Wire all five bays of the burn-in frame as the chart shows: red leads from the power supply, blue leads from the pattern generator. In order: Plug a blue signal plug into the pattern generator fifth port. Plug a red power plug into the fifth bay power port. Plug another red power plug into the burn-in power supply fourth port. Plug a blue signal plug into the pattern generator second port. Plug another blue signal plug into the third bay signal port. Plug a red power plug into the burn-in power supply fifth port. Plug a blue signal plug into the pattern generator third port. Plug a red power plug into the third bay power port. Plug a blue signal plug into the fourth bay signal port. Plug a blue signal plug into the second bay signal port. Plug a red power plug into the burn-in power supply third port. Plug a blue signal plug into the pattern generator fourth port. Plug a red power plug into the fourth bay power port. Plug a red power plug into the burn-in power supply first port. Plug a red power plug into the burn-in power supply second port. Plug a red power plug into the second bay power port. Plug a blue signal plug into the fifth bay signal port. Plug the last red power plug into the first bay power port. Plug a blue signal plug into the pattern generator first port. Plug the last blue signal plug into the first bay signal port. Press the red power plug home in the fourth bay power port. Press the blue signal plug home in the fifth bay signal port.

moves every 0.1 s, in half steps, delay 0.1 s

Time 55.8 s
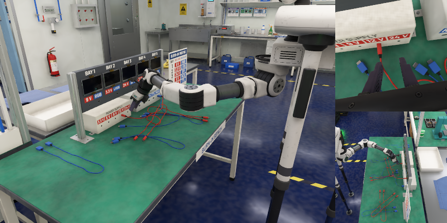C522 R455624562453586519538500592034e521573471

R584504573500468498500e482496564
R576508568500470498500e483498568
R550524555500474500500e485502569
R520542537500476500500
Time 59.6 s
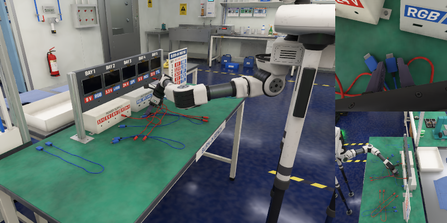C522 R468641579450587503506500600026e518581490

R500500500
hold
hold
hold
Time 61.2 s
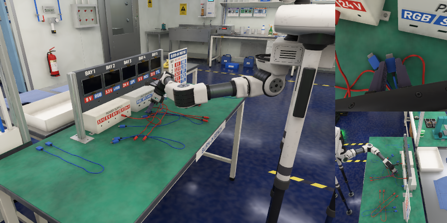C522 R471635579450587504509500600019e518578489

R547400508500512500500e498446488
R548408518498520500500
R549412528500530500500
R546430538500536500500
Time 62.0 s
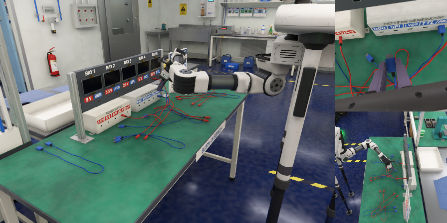C522 R486608590454586521543501590019e517567489

R460598529500510500500e499554520
R457602525500508500500e499554522
R454592527502508500500e501548524
R457566525e501536524
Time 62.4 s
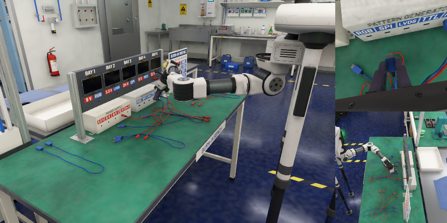C522 R479628596457587524549501587019e517577494

R461528523e501514524
R470508516e499502524
R476502513
R485500508
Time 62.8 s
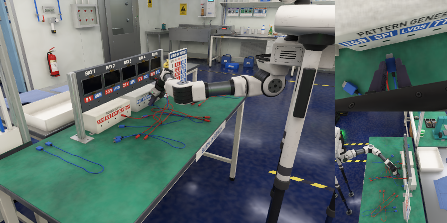C522 R472634601457587525551500586019e517578498

hold
R500498500
hold
hold
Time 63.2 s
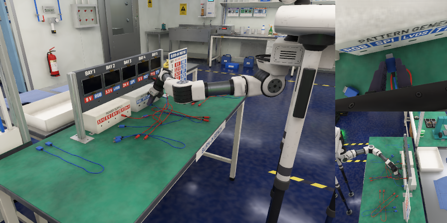C522 R470634601457586525551500586019e517578499

hold
hold
hold
hold
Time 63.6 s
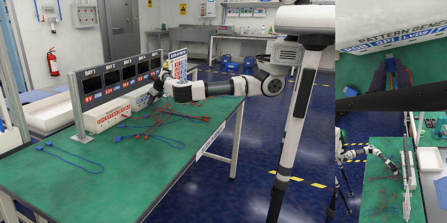C522 R470634601457586525551500586019e517578499

hold
R493498505500502502500
R487496508498504502500
R483498510
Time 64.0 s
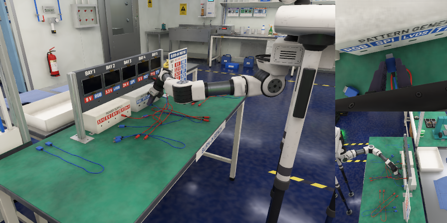C522 R470634601456586526551500586019e517578499

R485500508500502500500
R487500506
R487498506
R487500508
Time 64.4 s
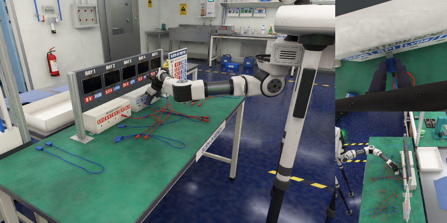C522 R467633603457586526553501585019e517578502

R487500508
R485500508
R483500510
R480500512
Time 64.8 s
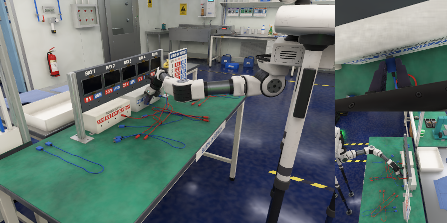C522 R465633604458587525553501585019e517578504

R483500510
hold
hold
R494500503
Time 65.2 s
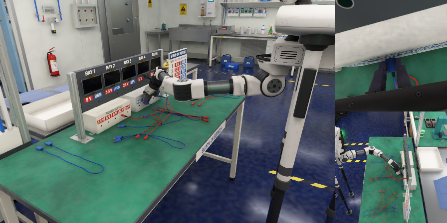C522 R464633605458588524552501585019e517578505

R500500500
R500500498
R500500500
R500500500
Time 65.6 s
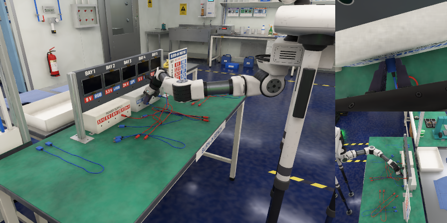C522 R465633605457586526553501585019e517579504

hold
hold
R500500500500500500515
hold
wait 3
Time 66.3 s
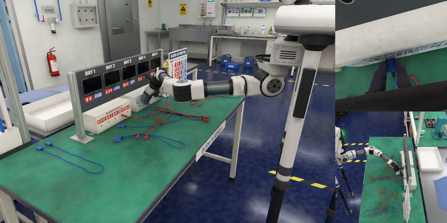C522 R465633605457586526552501585030e517579504

hold
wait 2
R511488493e497484492
R520472486e496478481
R528458473500496500500
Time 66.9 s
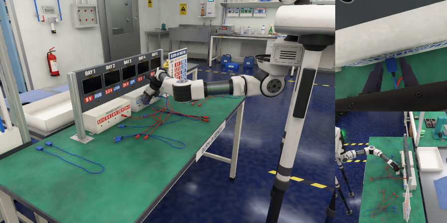C522 R466632604457586526552501585034e517577502

R531456466500488498500
R521468464500476498500
R510484469500466500500
R502496470500460500500
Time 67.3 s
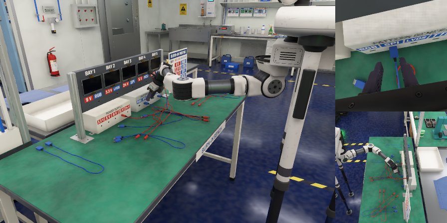C522 R471625597454586521543500590034e516574497

R500498470500458500500e499490508
R498498468500458498500
R498498468500460498500
R498500468500460500500
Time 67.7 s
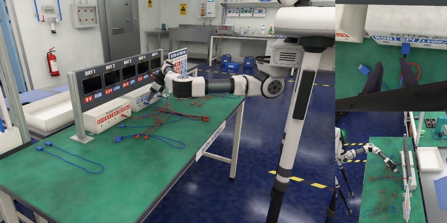C522 R470624591450586508515500599034e516573498

R498500468500458500500
R500502470500458500500
R498502469500460500500e500498512
R499510460500460500500e502502502
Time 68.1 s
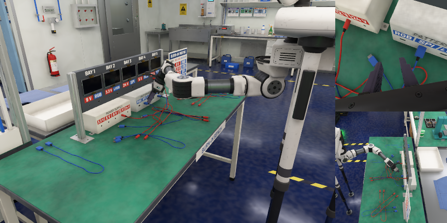C522 R470624585450586494487500599034e516573500

R496516449500458500500e501504494
R492532449500458498500
R485542458498462498500
R483538474500470500500
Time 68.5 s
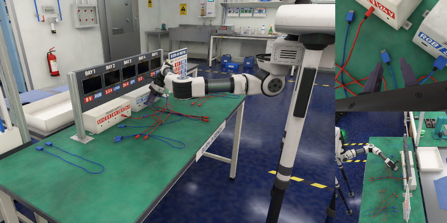C522 R469628576454586480460500592034e517576500

R488528484500480500500
R493514493500490500500
hold
hold
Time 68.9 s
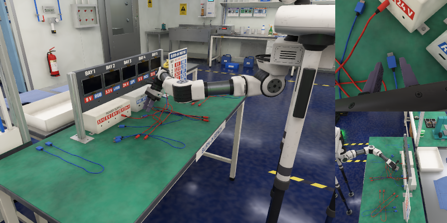C522 R467633573457586474449500586034e517579501

hold
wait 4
R498512498
R495526495
R493534493
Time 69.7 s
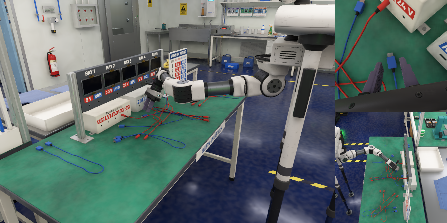C522 R466635572457586474449500586034e517580501

R495532495
R496528498e500506502
R498522500
R498512500
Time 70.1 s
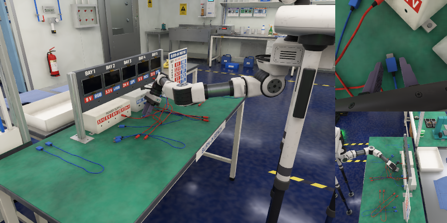C522 R466641572457586474449500586034e517582501

hold
hold
R500500500500500500476
hold
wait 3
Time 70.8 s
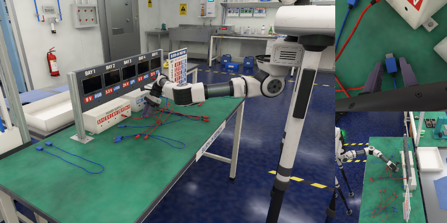C522 R466641572457586474449500586029e517582501

hold
hold
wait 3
R504484502500506500500
R507464505500514500500
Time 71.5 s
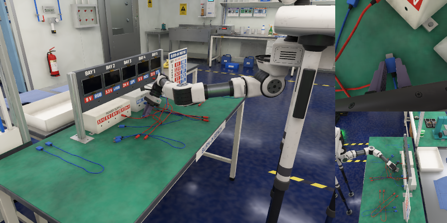C522 R466641572457586474449500586019e517582501

R515434508500524500500
R521416509500532500500e496452469
R523410507500538500500
R520422501500540500500
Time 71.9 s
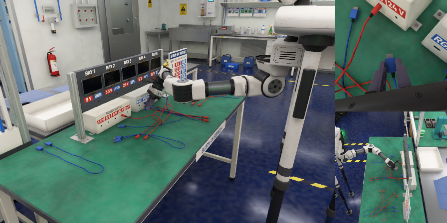C522 R469626573452586484469500595019e517574495

R512444501500542500500
R505460505498542500500
R501466508498540500500e504480468
R501464508500540500500e504480468
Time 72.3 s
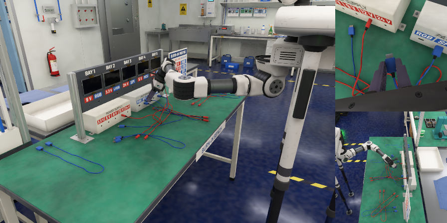C522 R471616574450586498497501600019e517569487

R499464508500540500500
R495468511500540500500
R477456521500540502500
R460448533500540500500e499480510
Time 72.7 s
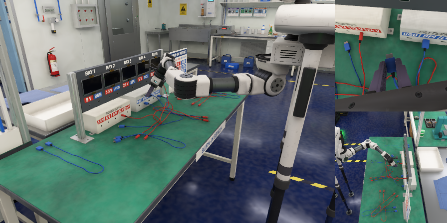C522 R469609577451586512524501597019e518567482

R448454542502538500500e498480520
R446476542502536500500
R458492533502528502500
R469500522500518502500
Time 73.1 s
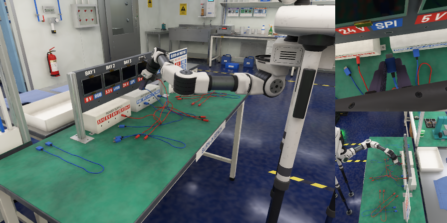C522 R459603584456587523547500588019e517565487

R478502515
R480502512
R487502506500500500500
R496500503
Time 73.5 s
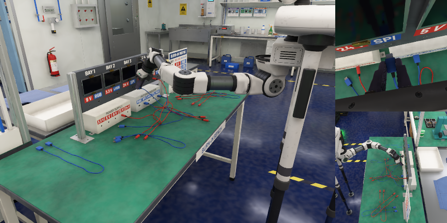C522 R456603587456586525550500587019e517565491

hold
hold
hold
R496500503500502498500
R489498507500504498500
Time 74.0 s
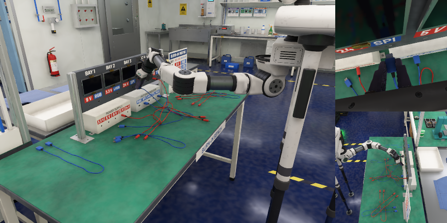C522 R456603587456586525550500587019e517565491

R487498508
R487500506
R487500506
R487500508
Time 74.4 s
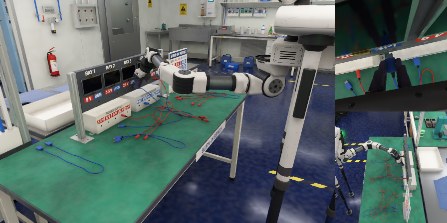C522 R453603589458587526552500586019e517566493

R487500508
R487498508
R485498508
R483498510
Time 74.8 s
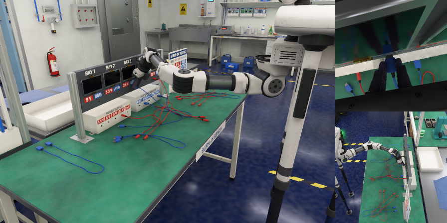C522 R451603590458587525552500586019e516566496

R483498510
R485498508e499492510
hold
hold
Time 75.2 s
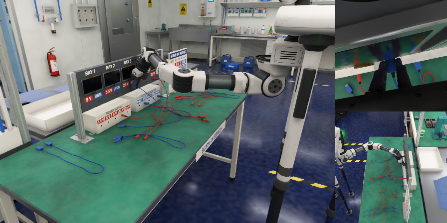C522 R450603590459588525552500586019e516565498

R494500503
R502500498
hold
R502498498
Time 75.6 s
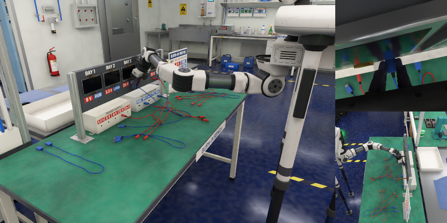C522 R450603590458587525552500586019e516565496

hold
hold
R502498498500500500515
hold
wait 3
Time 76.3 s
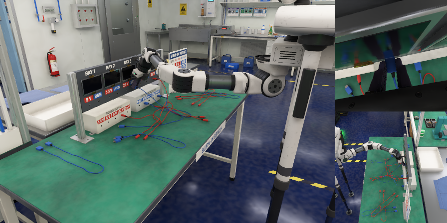C522 R450603590457587526552500586023e516565496

hold
hold
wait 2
R509488495500500500492
R520474488
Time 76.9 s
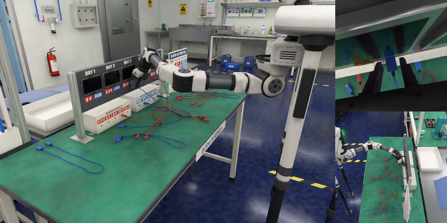C522 R451603590458587526552500586034e516565496

R534462472500496502500
R542462457500488502500
R541480445500478500500e509478447
R534502438500468500500
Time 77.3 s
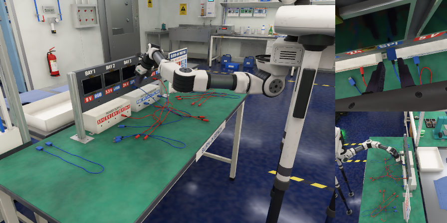C522 R457596584455586524547500588026e518561487

R529522431500460498500
R525526429500460498500
R523530426500460498500
R521530426498460500500
